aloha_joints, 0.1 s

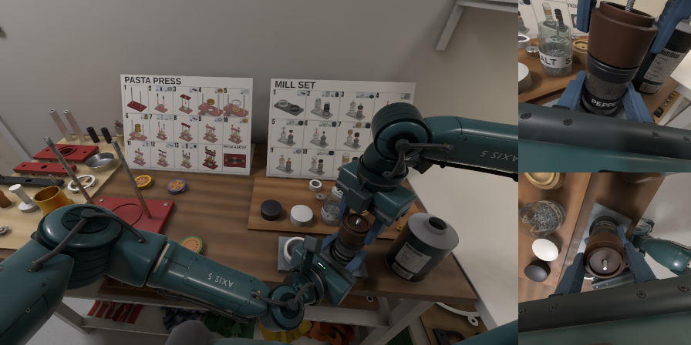R joints 87 74 -86 132 -89 92 -49, 330 -275 128, 0 0 -100, -95 -30 0, 55. L joints 73 -10 -122 95 -31 -50 -64, 329 -275 55, 42 -89 -18, -90 -43 0, 51. Torso joints 335. Base. Camera 112 -22 493, 74 -20 -64, -26 -97 0
[1.267, -0.169, -2.129, 1.656, -0.534, -0.867, -1.123, 0.46, 1.526, 1.283, -1.500, 2.308, -1.562, 1.601, -0.853, 0.50, 0.335, 0.000, 0.000, 0.000]

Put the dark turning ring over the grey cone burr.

[1.267, -0.169, -2.128, 1.657, -0.533, -0.867, -1.123, 0.37, 1.521, 1.283, -1.503, 2.308, -1.568, 1.597, -0.853, 0.64, 0.335, 0.000, 0.000, 0.000]
